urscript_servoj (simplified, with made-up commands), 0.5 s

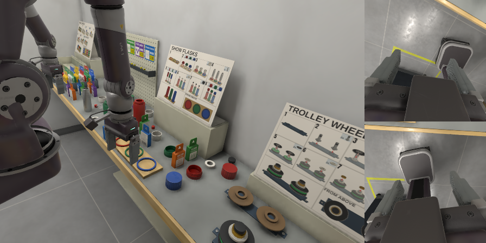R joints -9 11 48 112 0 9 9, 313 -150 201, 0 0 -100, 0 -100 0, 94. L joints 38 45 16 81 0 38 -38, 422 468 220, 0 0 -100, 0 -100 0, 94. Torso joints 854. Base. Camera -28 -566 598, 76 46 -46, 56 -82 10
right: servoj([-0.1577, 0.1857, 0.8419, 1.9587, -0.0026, 0.1557, 0.1602])
right: rq_move(0)
left: servoj([0.6565, 0.7855, 0.2857, 1.4141, 0.0007, 0.6565, -0.6571])
left: rq_move(0)
set_torso([0.854])
set_base([0.000, 0.000, 0.0000])

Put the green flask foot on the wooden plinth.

right: servoj([-0.1583, 0.1863, 0.8415, 1.9581, -0.0048, 0.1569, 0.1630])
left: servoj([0.6563, 0.7869, 0.2849, 1.4126, 0.0001, 0.6587, -0.6564])
set_base([0.108, 0.068, -0.1168])
